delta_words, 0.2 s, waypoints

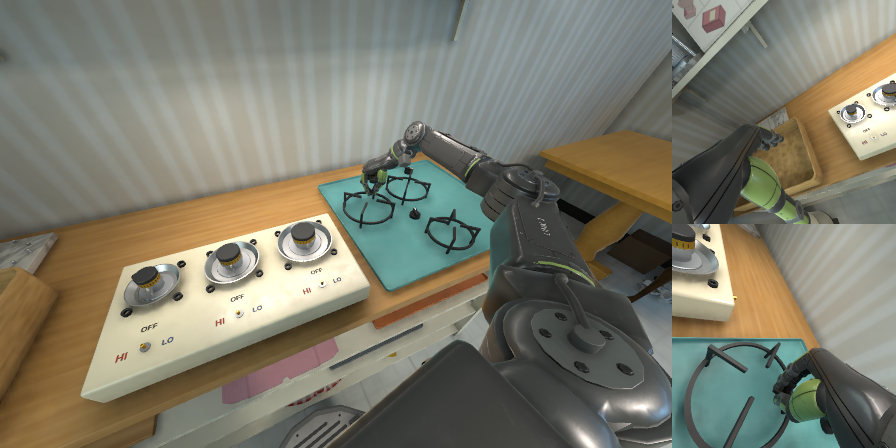R 120 434 626, -1 100 0, -93 -1 36, 0, tips 15 39 124, 23 53 125, 6 53 125, -9 40 60, -21 40 54. L -478 72 -45, 0 100 0, 52 0 -85, 96, tips 15 12 123, 21 -106 124, 4 -106 125, -13 -107 122, -28 -104 102. Base. Head -32 43. Camera 1361, 0 68 73, 100 0 0

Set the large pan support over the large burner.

R left 1 up 13 near 1 tipaway 0 open 1t510552460i494472483m498475483r499501497l500500498 L right 0 tipaway 0 B500500500
